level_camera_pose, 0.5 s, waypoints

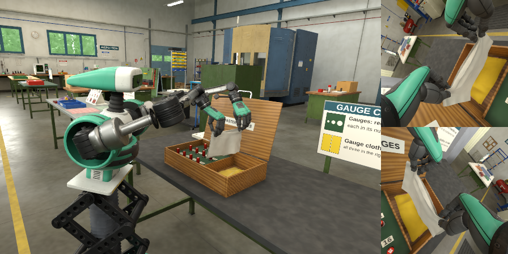R 134 312 1111, 0 100 1, 93 0 -36, 0, tips 15 33 124, 23 48 125, 3 49 127, -13 47 122, -27 48 110. L 269 310 1214, 15 98 13, -24 -9 97, 0, tips 15 -37 126, 23 -51 126, 4 -49 127, -13 -47 122, -28 -49 110. Base. Camera 573, 1 25 97, 100 -3 0
R534578528500600501593500464000t500500500i500500500m500500500r500500500l500500500 L567577553515598513476491597000t500500500i500500500m500500500r500500500l500500500 B500500500

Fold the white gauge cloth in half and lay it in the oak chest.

R533578528500600501593500465000t503526490i496485493m502490495r500501500 L568578554516598513476491597000t504467485i496518492m501510495
